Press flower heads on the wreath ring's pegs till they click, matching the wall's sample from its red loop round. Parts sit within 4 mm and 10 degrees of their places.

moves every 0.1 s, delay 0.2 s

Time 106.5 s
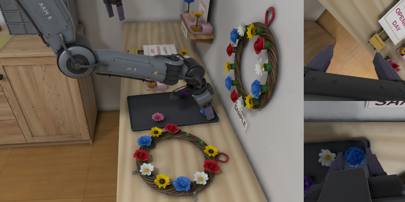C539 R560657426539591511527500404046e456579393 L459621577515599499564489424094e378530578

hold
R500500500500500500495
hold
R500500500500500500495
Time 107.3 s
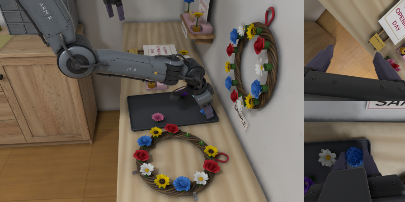C539 R560657426539591511527500404038e456579393 L459621577515599499564489424094e378530578

R493467491500502500505
R486464482500502501500
R478474471500502501505
R472487463500502500500
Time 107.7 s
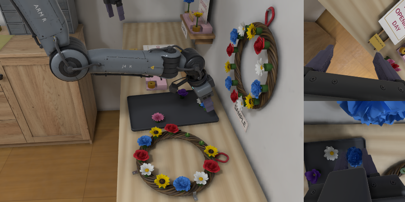C539 R557643421539591510524500403034e449581390 L459621577515599499564489424094e378530578

R469497460500502500505
R470503460500503500500
R475510466500503500505
R480517474500502500500
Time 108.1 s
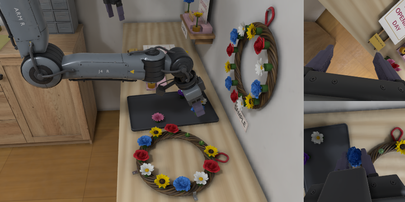C539 R543640405539591509521500402031e432582387 L459621577515599499564489424094e378530578

R489518485500502500500
R496516494
R500509499
hold
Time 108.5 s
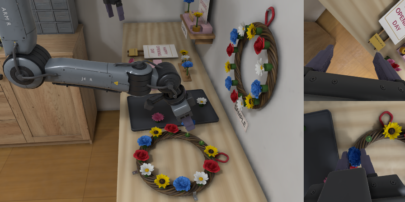C539 R538647397540591508518500402029e427582386 L459621577515599499564489424094e378530578

R500500500
hold
R500501500
R500505501
R500509501
R500509500
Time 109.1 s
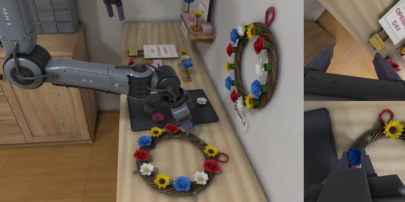C539 R538649397540591508518500402029e427582385 L459621577515599499564489424094e378530578

R500506500
hold
R500501500
hold
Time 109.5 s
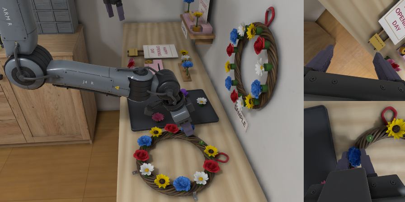C539 R538652397540591507518500402029e428582385 L459621577515599499564489424094e378530578

hold
R500501500500500500524
hold
hold
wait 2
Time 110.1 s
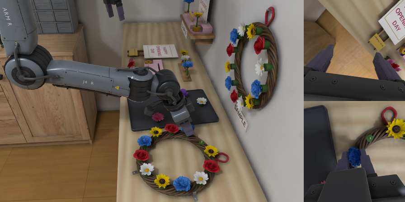C539 R538652397540591508518500402035e428582385 L459621577515599499564489424094e378530578

hold
R502492500
R505479501
R506476502500500500460
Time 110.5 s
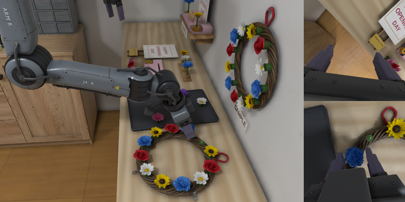C539 R538651397540591508518500402053e428582385 L459621577515599499564489424094e378530578

R503486501
R501495500
R500499500
hold
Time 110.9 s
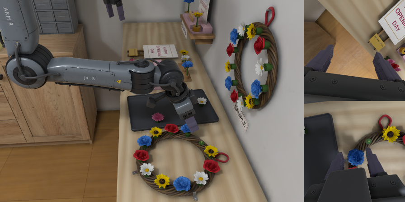C539 R540644397540591508518500402043e428582386 L459621577515599499564489424094e378530578

hold
hold
hold
hold
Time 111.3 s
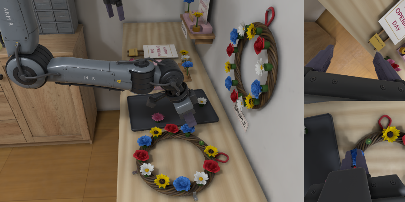C539 R540644398540591508518500402013e428582386 L459621577515599499564489424094e378530578

R500504500
R500508500
R500509500
R499508500
R498508501
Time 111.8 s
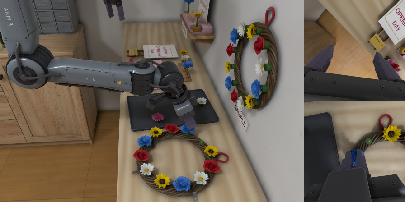C539 R540646397540591507518500402013e429582386 L459621577515599499564489424094e378530578

R497507502
R498506502
hold
hold
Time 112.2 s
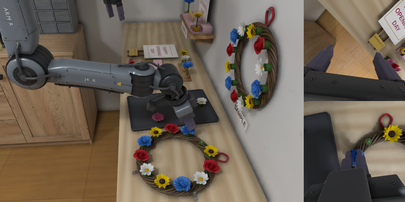C539 R540647397540591507518500402013e429582385 L459621577515599499564489424094e378530578

R500496507501504501500
R504487515501507501540
R513485530500510500500
R518489541500512499500
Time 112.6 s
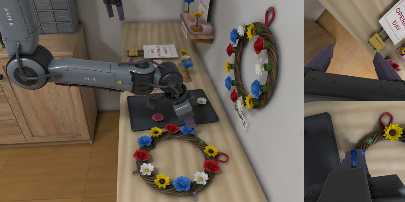C539 R540645401540592506513500401013e430582386 L458621577515599499564489424094e378530578

R519495547500513500500
R519499548500513500500
R519500548500513500500
R518501546500513500500
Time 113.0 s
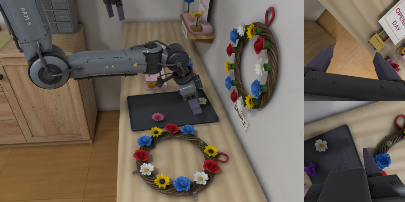C539 R549642420540591498494500400053e445582387 L459621577515599499564489424094e378530578

R517505542500512500500
R514510535500512500500
R508513521500509500500
R503514509500506500500
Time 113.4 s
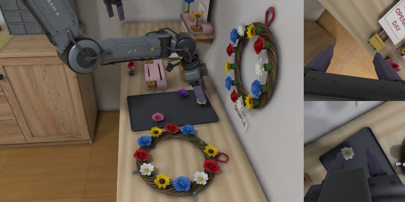C539 R556644439539591490474500403053e460577401 L459621577515599499564489424094e378530578

R500510501
hold
hold
R500510500
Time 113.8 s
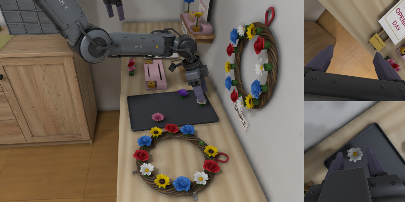C539 R557648441538591487469500405053e463575405 L459621577515599499564489424094e378530578

R500520501
R500520502
R500514501500500500495
R499508499
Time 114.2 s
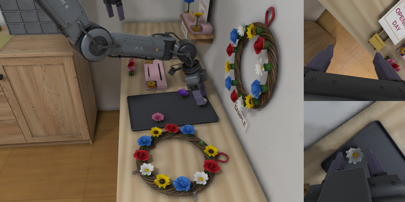C539 R557655441538591487469500405053e464574408 L459621577515599499564489424094e378530578

R499503499
R500501500
R501500500500500500495
R501500500500500500495
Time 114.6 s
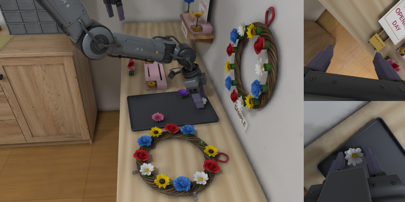C539 R557657441538591487469500405048e464574408 L459621577515599499564489424094e378530578

R500500500500500500495
R500500500500500500495
R500500500500500500495
hold
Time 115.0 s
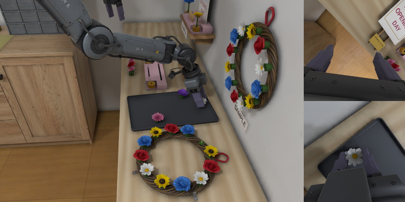C539 R557657441538591487469500405039e464574408 L459621577515599499564489424094e378530578

R500500500500500500495
hold
R500498500
R500488500500501500496
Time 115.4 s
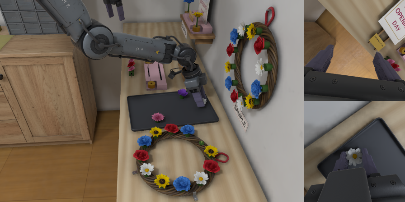C539 R557657441538591487469500405035e464574408 L459621577515599499564489424094e378530578

R500477498500501500496
R498468490500501500505
R496466479500502500500
R495474467500502500505
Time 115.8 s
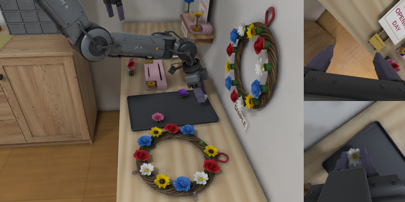C539 R557647439538591487468500405032e462576404 L459621577515599499564489424094e378530578

R494485458
R493494454500502500500
R492499453
R493501453499502500500
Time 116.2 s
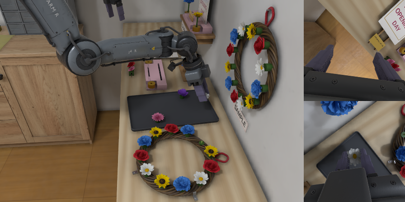C539 R554640422538591486465501406029e455579392 L459621577515599499564489424094e378530578

R493501452499502500500
R493502453500502500500
R493504455500502500500
R494510462500502500500
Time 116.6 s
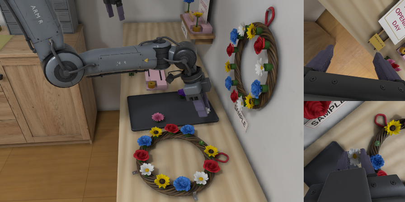C539 R551640401537591485463500407029e446581384 L459621577515599499564489424094e378530578

R495516470
R497518483500501500500
R499515494
R500508500
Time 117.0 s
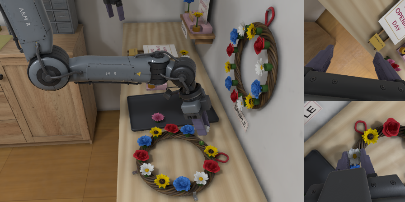C539 R548646388537592484461500408029e441582384 L459621577515599499564489424094e378530578

hold
R500500500
hold
R501501500
R501505500
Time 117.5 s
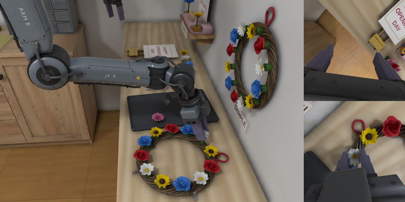C539 R548648388537592484460500408029e441582385 L459621577515599499564489424094e378530578

R500509501
R499509501
R500506500
hold
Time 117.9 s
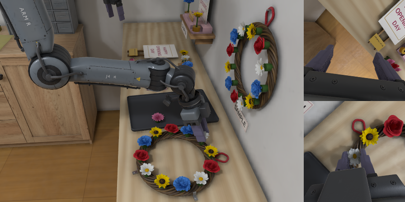C539 R548651388537592484460500408029e442582385 L459621577515599499564489424094e378530578

hold
hold
R500500500500501500520
hold
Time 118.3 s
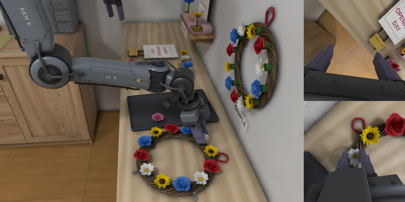C539 R549652388537592484460500408029e442582386 L459621577515599499564489424094e378530578

hold
hold
hold
hold
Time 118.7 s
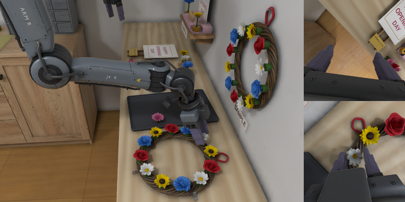C539 R549652388537592484460500409049e442582386 L459621577515599499564489424094e378530578

R502494499
R505483498
R506481498500500500464
R503489499
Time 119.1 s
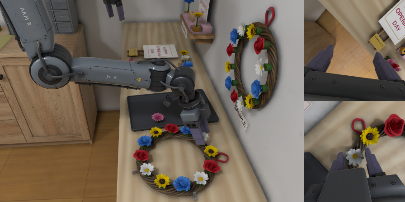C539 R550648387537592484460500409049e442582385 L459621577515599499564489424094e378530578

R500496500
hold
hold
hold
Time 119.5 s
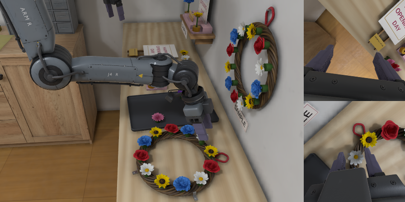C539 R550645387537592484459500409032e443582384 L459621577515599499564489424094e378530578

hold
hold
hold
R500504500
R500508500
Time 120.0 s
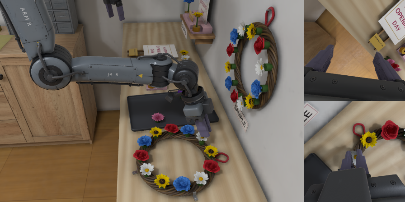C539 R550645387537592484460500409013e443582384 L459621577515599499564489424094e378530578

R499509501
R499508500
R499508500
R498507500
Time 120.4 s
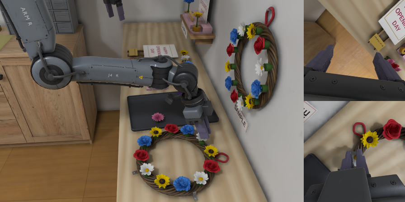C539 R550648387537591484460500409013e443582385 L459621577515599499564489424094e378530578

hold
hold
R497492500500496501500
R495477501500492501540
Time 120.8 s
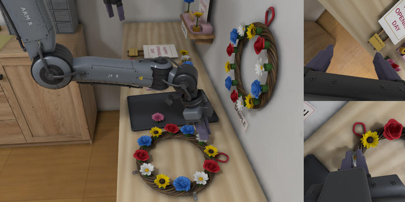C539 R551649387537591484460500409013e443582385 L459621577515599499564489424094e378530578

R490462500500490501540
R481456500500488502540
R468461501501486503540
R459469501501486503540
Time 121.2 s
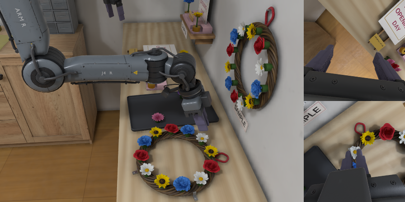C539 R545634387537592489474500403013e436582381 L459621577515599499564489424094e378530578

R457476501501487502540
R461481501500487502540
R471487501500490502540
R481492500500494501530
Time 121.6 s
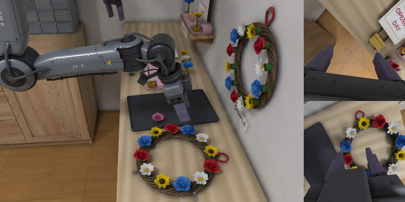C539 R527622388535594498495500400063e418581384 L459621577515599499564489424094e378530578

R491496500500497501500
hold
hold
hold
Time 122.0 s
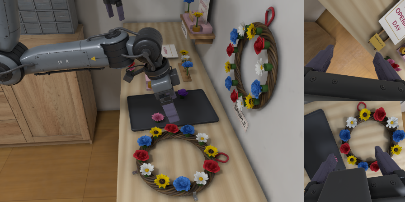C539 R522620388534594500501500400093e414580387 L459621577515599499564489424094e378530578

hold
hold
R500500500
hold
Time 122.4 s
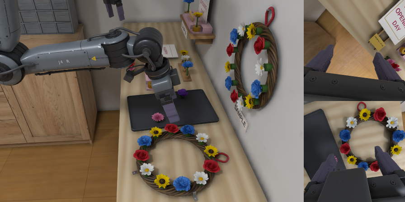C539 R522620388534594500501500400093e414580387 L459621577515599499564489424094e378530578

hold
hold
hold
hold
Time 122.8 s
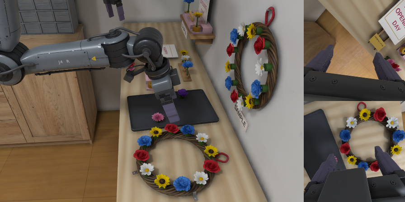C539 R522620388534594500501500400093e414580387 L459621577515599499564489424094e378530578

done
